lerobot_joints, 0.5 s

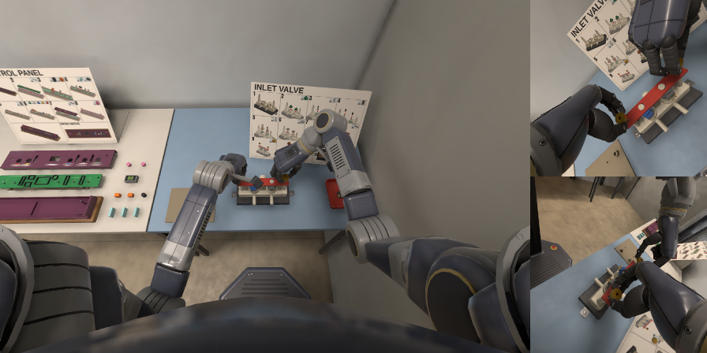R joints 6 29 -19 64 46 -95 -95, 454 -68 144, 0 0 -100, -30 95 0, 16, tips 14 31 124, 24 62 126, 6 61 125, -10 42 56, -22 42 51. L joints -65 0 47 97 -4 -60 7, 451 86 145, 0 0 -100, -98 22 0, 16, tips 15 -31 124, 23 -61 125, 6 -62 125, -10 -42 56, -22 -41 51. Torso joints 776. Base. Head 0 62. Camera 97 0 818, 47 0 -88, 0 -100 0
{"right_j1.pos": 6.2, "right_j2.pos": 28.8, "right_j3.pos": -18.6, "right_j4.pos": 64.2, "right_j5.pos": 45.8, "right_j6.pos": -95.5, "right_j7.pos": -94.8, "right_grip.pos": 16, "right_thumb_x.pos": 14.5, "right_thumb_y.pos": 30.8, "right_thumb_z.pos": 124.3, "right_index_x.pos": 24.1, "right_index_y.pos": 61.6, "right_index_z.pos": 125.7, "right_middle_x.pos": 5.5, "right_middle_y.pos": 61.0, "right_middle_z.pos": 124.7, "right_ring_x.pos": -10.1, "right_ring_y.pos": 42.3, "right_ring_z.pos": 56.1, "right_little_x.pos": -21.9, "right_little_y.pos": 41.7, "right_little_z.pos": 50.9, "left_j1.pos": -64.8, "left_j2.pos": 0.0, "left_j3.pos": 46.6, "left_j4.pos": 97.0, "left_j5.pos": -4.2, "left_j6.pos": -60.3, "left_j7.pos": 6.6, "left_grip.pos": 16, "left_thumb_x.pos": 15.5, "left_thumb_y.pos": -30.9, "left_thumb_z.pos": 123.9, "left_index_x.pos": 23.4, "left_index_y.pos": -60.7, "left_index_z.pos": 124.9, "left_middle_x.pos": 5.8, "left_middle_y.pos": -62.5, "left_middle_z.pos": 125.0, "left_ring_x.pos": -9.9, "left_ring_y.pos": -42.1, "left_ring_z.pos": 56.0, "left_little_x.pos": -21.7, "left_little_y.pos": -41.2, "left_little_z.pos": 50.9, "t1.pos": 775.6, "forward.pos": 0.0, "left.pos": 0.0, "turn_left.pos": 0.0, "pan.pos": 0.0, "tilt.pos": 61.9}

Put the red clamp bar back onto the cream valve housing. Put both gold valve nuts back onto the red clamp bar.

{"right_j1.pos": 6.3, "right_j2.pos": 28.7, "right_j3.pos": -18.6, "right_j4.pos": 63.5, "right_j5.pos": 45.7, "right_j6.pos": -94.9, "right_j7.pos": -95.4, "right_grip.pos": 1, "right_thumb_x.pos": 17.4, "right_thumb_y.pos": 52.5, "right_thumb_z.pos": 117.2, "right_index_x.pos": 21.6, "right_index_y.pos": 48.7, "right_index_z.pos": 121.0, "right_middle_x.pos": 5.5, "right_middle_y.pos": 52.3, "right_middle_z.pos": 120.8, "right_ring_x.pos": -10.6, "right_ring_y.pos": 41.8, "right_ring_z.pos": 56.7, "right_little_x.pos": -21.5, "right_little_y.pos": 41.7, "right_little_z.pos": 50.9, "left_j1.pos": -64.7, "left_j2.pos": -0.1, "left_j3.pos": 46.5, "left_j4.pos": 96.4, "left_j5.pos": -4.2, "left_j6.pos": -59.5, "left_j7.pos": 6.6, "left_grip.pos": 1, "left_thumb_x.pos": 16.7, "left_thumb_y.pos": -50.3, "left_thumb_z.pos": 116.9, "left_index_x.pos": 21.8, "left_index_y.pos": -51.7, "left_index_z.pos": 121.9, "left_middle_x.pos": 6.2, "left_middle_y.pos": -52.5, "left_middle_z.pos": 120.9, "left_ring_x.pos": -10.0, "left_ring_y.pos": -42.4, "left_ring_z.pos": 55.9, "left_little_x.pos": -21.2, "left_little_y.pos": -41.3, "left_little_z.pos": 50.8, "t1.pos": 775.6, "forward.pos": -0.1, "left.pos": 0.2, "turn_left.pos": 0.0, "pan.pos": -0.2, "tilt.pos": 61.9}
